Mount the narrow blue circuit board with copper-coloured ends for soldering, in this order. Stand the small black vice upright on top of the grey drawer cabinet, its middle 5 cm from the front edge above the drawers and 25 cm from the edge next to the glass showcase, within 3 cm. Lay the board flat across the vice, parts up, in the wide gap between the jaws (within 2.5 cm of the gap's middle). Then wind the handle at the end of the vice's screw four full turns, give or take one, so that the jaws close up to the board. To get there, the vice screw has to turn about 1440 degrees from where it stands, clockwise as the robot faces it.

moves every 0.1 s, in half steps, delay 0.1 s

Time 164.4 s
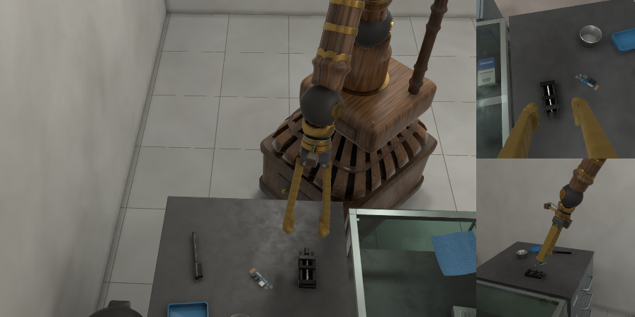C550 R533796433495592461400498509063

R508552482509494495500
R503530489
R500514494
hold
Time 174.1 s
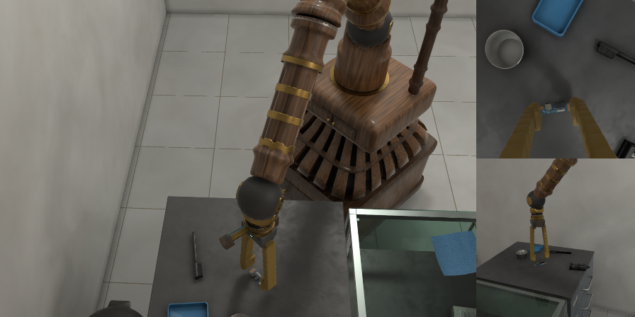C550 R501811416500600500436500577054

R501502501500500500500
R500500500
hold
R500502500
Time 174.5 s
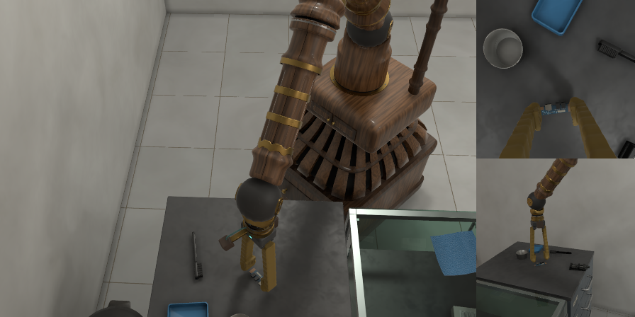C550 R501812416500600500436500577054

R500506500
R501514501
R501522501
R503524500
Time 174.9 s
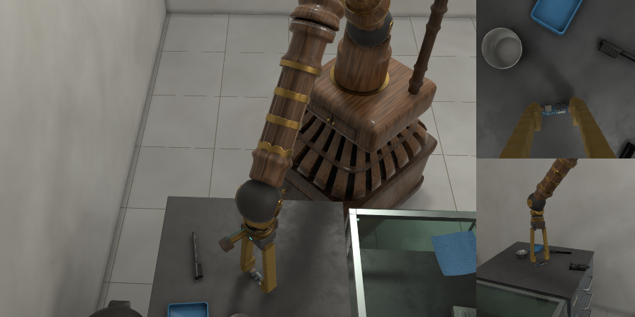C550 R501815416500600500436500577054

R503516500
R500506500
hold
R500500500
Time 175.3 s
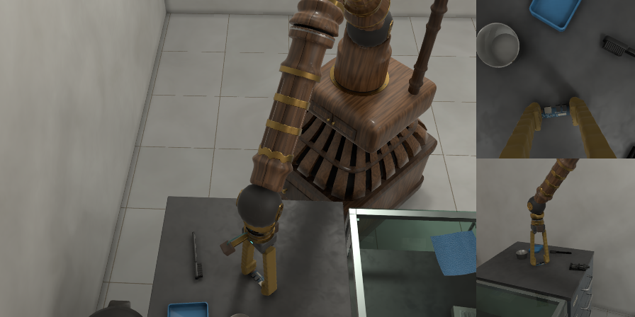C550 R502818416500600500436500577055

R500500500500502500500
hold
hold
R500500500500500500482
